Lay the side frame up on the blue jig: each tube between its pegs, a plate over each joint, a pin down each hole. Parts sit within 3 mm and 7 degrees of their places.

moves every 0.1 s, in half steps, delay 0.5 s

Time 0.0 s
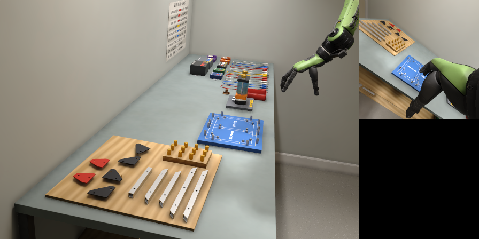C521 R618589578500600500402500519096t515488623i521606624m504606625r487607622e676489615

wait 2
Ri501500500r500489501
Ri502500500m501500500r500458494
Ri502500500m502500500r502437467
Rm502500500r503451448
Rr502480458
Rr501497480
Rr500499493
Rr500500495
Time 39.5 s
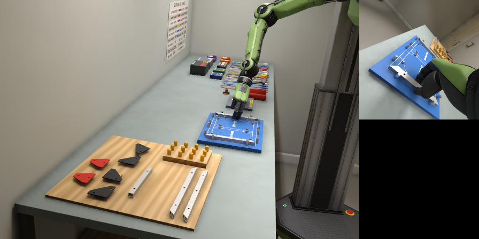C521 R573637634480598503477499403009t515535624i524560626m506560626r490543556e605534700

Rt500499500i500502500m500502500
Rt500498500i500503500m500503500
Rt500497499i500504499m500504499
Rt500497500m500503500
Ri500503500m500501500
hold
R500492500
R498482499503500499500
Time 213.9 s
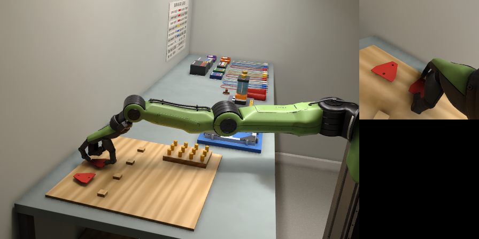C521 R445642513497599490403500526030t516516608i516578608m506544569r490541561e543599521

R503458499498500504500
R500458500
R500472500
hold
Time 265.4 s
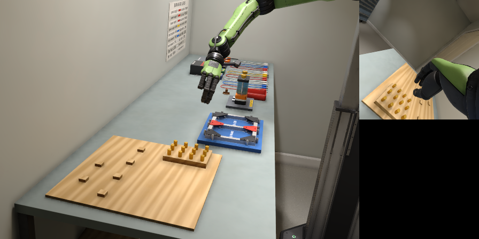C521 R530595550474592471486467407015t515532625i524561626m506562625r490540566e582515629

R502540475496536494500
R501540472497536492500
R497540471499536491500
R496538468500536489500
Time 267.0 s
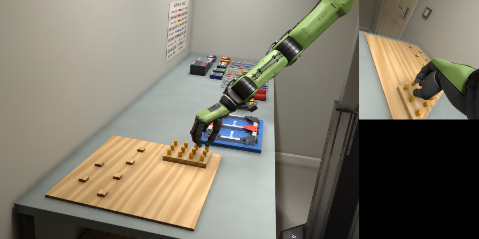C521 R529625529487599496406486469015t515532625i524561626m506562625r490540566e604557594

R500498500
hold
R500500500500500500500
hold
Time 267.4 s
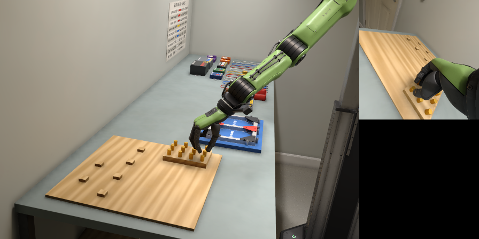C521 R529628524499600499401499485015t515532625i524561626m506562625r490540566e603554579

hold
hold
hold
R500510500500496500500
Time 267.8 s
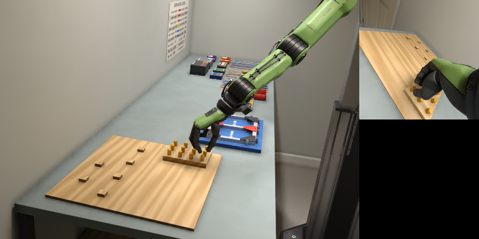C521 R529628524500600500401500486015t515532625i524561626m506562625r490540566e603553577

R498520499500492500500
R499526497500492500500
R501524498500492500500
R501516498500494500500
R500508500
R500502500
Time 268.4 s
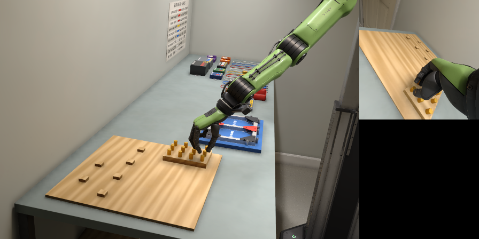C521 R529628524500600500401500485015t515532625i524561626m506562625r490540566e603552576

R501502503
hold
hold
Rm500501500
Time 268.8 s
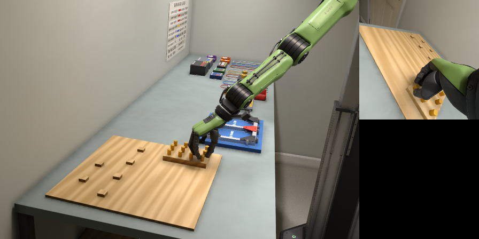C521 R529633524500600500402500480015t515532625i524561626m506562625r490540566e603551572

hold
hold
Rt500503500i500496500m500498500
Rt500506500i500493500m500495500
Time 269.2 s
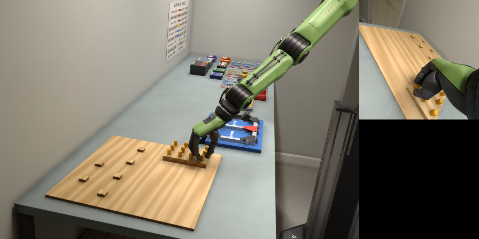C521 R529634524500600500402500480015t515532625i524561626m507561625r490540566e603551572

hold
Rt500506500i500493499m500495500
Rt500500499i500498499m500495500
Rt501505498i499496498m500498499
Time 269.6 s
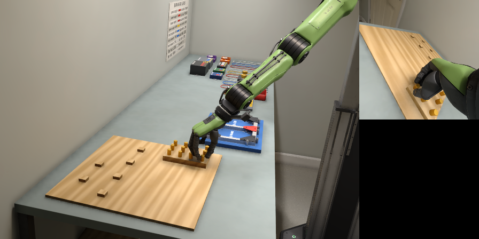C521 R529634524500600500402500480015t515532625i524561626m507562625r490540566e603551572

Rt501512496i498494498m499497498r500500498
Rt501514496r500500497
Rt501512496m500496498r500500497
Ri498493498r500500497
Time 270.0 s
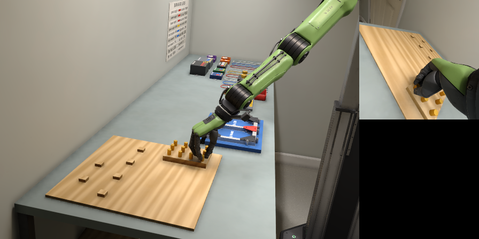C521 R529634524500600500402500480006t515535625i524556626m507557626r490540566e602550572

Rt502510497r500500497
R500494500r500500497
R500488500500502500500
R500480500500506500500r500501497
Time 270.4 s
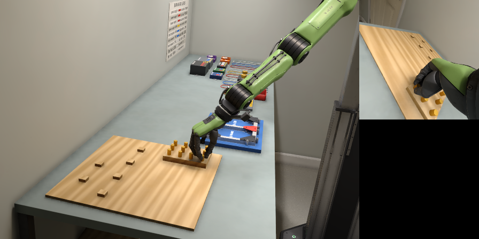C521 R529634524500600500402500480004t514537624i524555626m506557625r490540564e602550572

R502474501500508500500
R502464505502512501500
R505456513502514501500t501511496i499493497m499495497r500501499
R516456530501518503500
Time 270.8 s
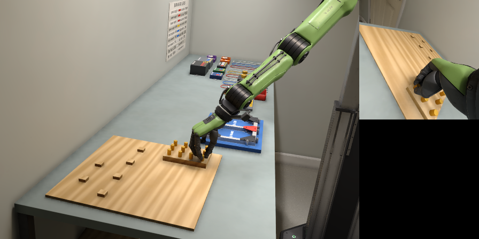C521 R529633524500600500402500480004t515537624i524555626m507557625r490540560e603551572

R530466552502520505500t502512496r500501499
R546482571502520505500t502513496i498493497m500495498
R555492581500522504500t502515495i498492497m500494497
R560500586501522503500
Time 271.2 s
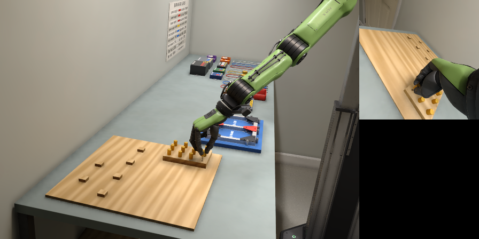C521 R529628524500600500401500485004t515537624i524555626m507557625r490541557e603553577

R560504584501522503500
R562506584501522503500t502514496
R562504584499522502500
R562504584499520502500
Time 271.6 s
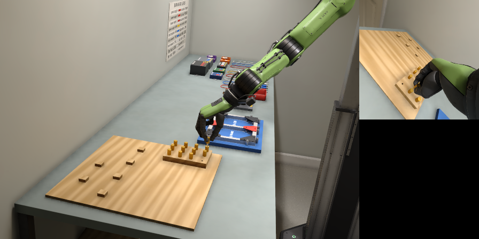C521 R534621534497600502400497499003t514537624i525555626m506556625r490543556e603557593

R562502584501520503500
R564502585501520503500
R562502584499520502500
R562504584499520502500
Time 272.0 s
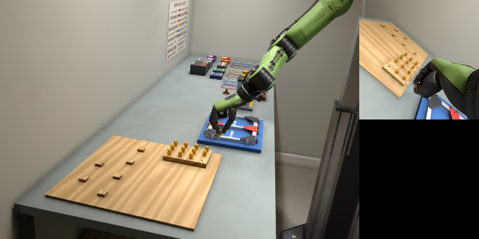C521 R547621552495600503401495515003t514538624i525555626m506556625r490543556e606557613

R562502586499520502500i497491496
R562500586502520501500
R562498586500520500500
R562500584500520500500
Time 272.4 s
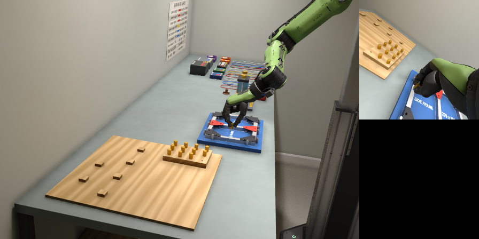C521 R560621571493600503405493529003t514538624i525555626m506556625r490543556e608553630

R562500586500522500500t503512496i497491497m500495498
R561504588500522500500t503514495m500494497
R556510588499522497500t502510496i498492497m500496498
R547516574499518497500t502509497i498492497
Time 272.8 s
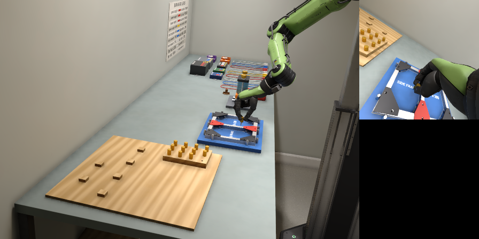C521 R572621589492600504410491543003t514538624i525555626m506556625r490543556e610545644

R534520553500514496500
R521518533500508496500
R511514520
R505508509501502498500
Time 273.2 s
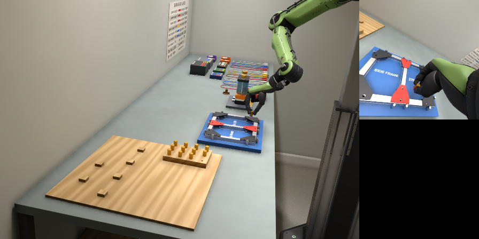C521 R585621607493600504418492556003t515538624i524556626m506556625r490543556e613538654

hold
hold
hold
hold
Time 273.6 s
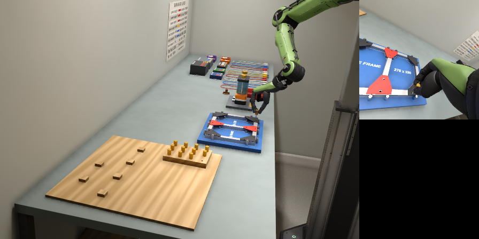C521 R592624619495600504424494564004t515537624i524555626m506556625r490543556e617534660

hold
hold
R500502500498508504500
R500506500498516506500
R503508499497520507500
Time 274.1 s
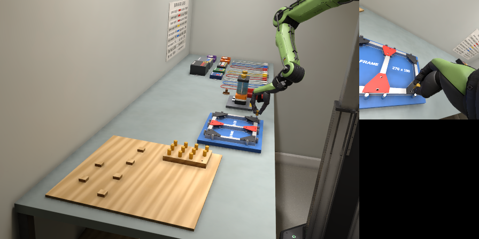C521 R593625620496600504424494565004t515537624i524555626m506556625r490543556e618534660

R503508499497518507500
R501510498498514504500
R500514500499510502500
R500516500500508500500
R500520500500506500500
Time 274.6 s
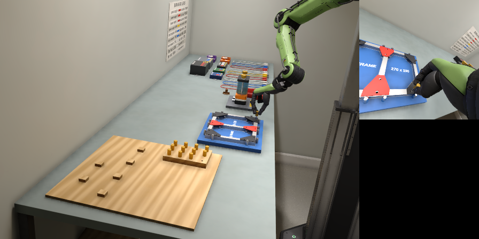C521 R593626620494600503429493570004t515537624i524555626m506556625r490543556e619536660

R498518499500506500500t502512496i498492497
R498514499t502514495i497491497m500495498
Rt502515495
hold
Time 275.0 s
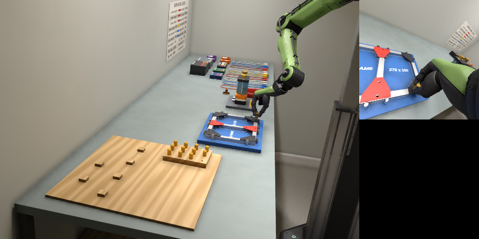C521 R593628620491600503436492577003t515537624i524555626m506556624r490543556e622540659

Rt502514495
hold
hold
hold
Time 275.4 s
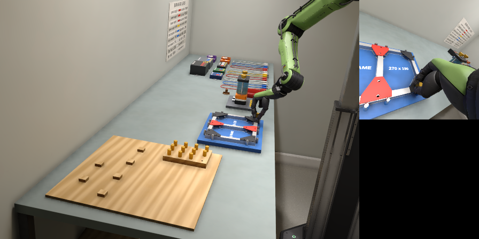C521 R593631620491600503439492579003t515537624i524554626m506556624r490543556e624543657

R500494500500498500500
R500488500500496500500
R500484500500494500500
R502482501500492500500
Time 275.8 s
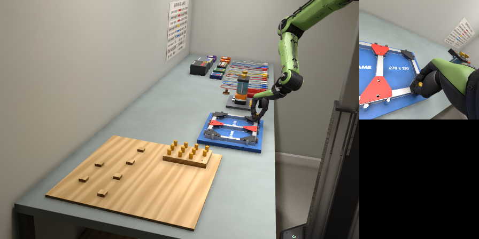C521 R593631620491600503439492579003t515537624i524555626m507556624r490543556e624543657

R502480501500492500500
R500482500500492500500
R500488500
hold
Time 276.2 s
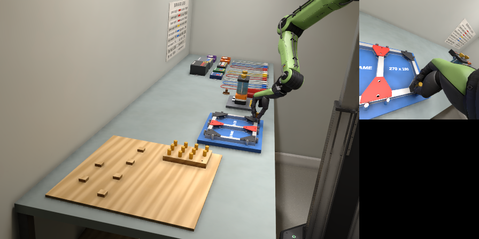C521 R593630620491600503438492578003t515537624i524555626m507556624r490543556e623542658

Rt501514495
hold
hold
hold
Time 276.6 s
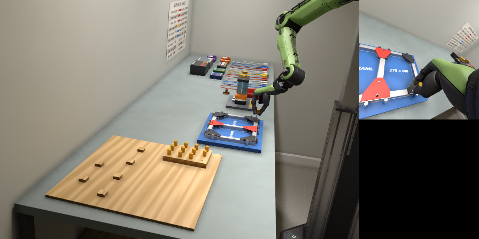C521 R593626620491600502433492574003t515537624i524555626m507556624r490543556e621538659

hold
R499514502496500498500
R497526501493498497500
R498526499494500498500
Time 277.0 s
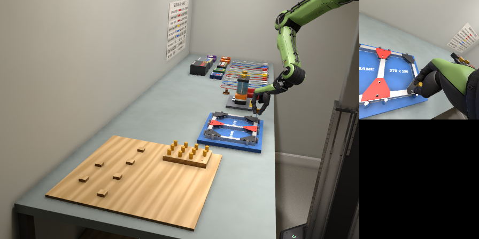C521 R593626620491600502433492574003t515537624i524555626m507556625r490543556e620538659

R501518498498504499500
R503514499500506500500
R500510500500504500500
R500506500
hold
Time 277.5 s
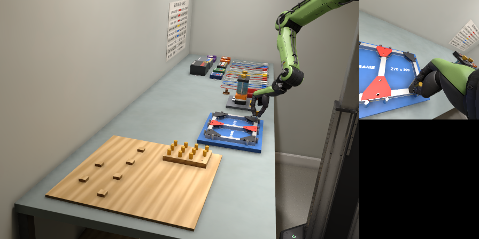C521 R592629620493600499433495574003t515537624i524555626m507556625r490543556e621538659

Rt500509497i499493497m500497499
hold
hold
Rt501505498i499497499m500498499
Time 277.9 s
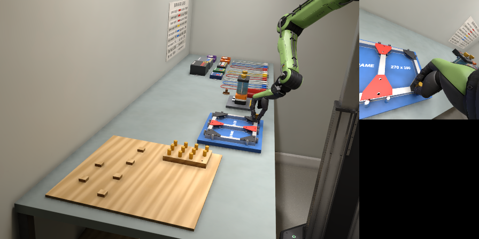C521 R592632620493600499435496576003t515537624i524555626m507556624r490543556e623541659

Rt501500500i500501501m500499500
Rt501499500i500503500m500501499
Rt501497500i500503500m500502500
Rt500497500i500504500m500504500
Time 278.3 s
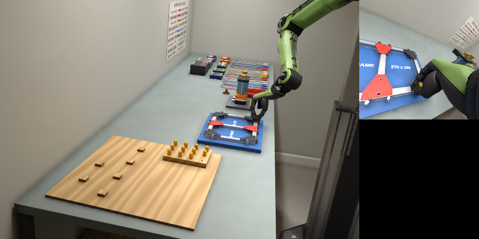C521 R592632620493600499435496576003t513537624i524553625m507557625r490543556e623541658

Rt500497500i500504500m500504500
Rt500498500i499505500m500502500r500499502
Rt501499500r500499505
R500494500i499502500r500499505
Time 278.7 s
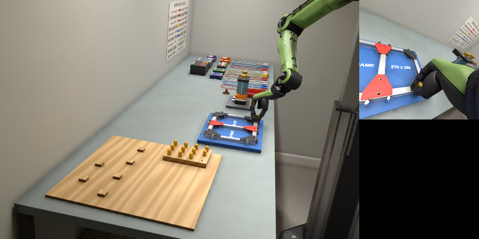C521 R592632620493600499435496576007t514535624i525556626m507558625r490543556e623541658

R500486500499494502500r500499506
R499476497500490500500r500499505
R495472491499488502500
R485472474501488503500
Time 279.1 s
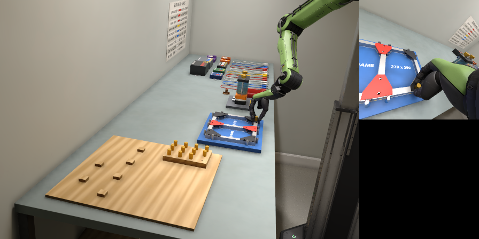C521 R592632620493600499435496576014t514532624i524561626m507562625r490542557e623541658

R471476455503488503500r500500501
R455482436505486504500
R443490424505484504500
R434498418503484503500
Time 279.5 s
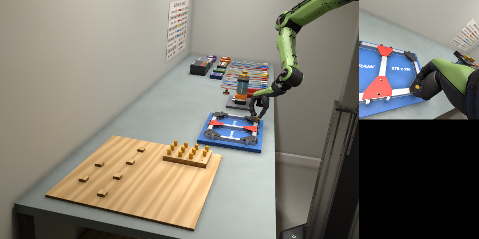C521 R592629619493600499432496573015t515532624i523562626m507562625r490541565e621538659

R431500417503484503500
R430500419504484502500
R430500419504484502500
R429500421503484499500
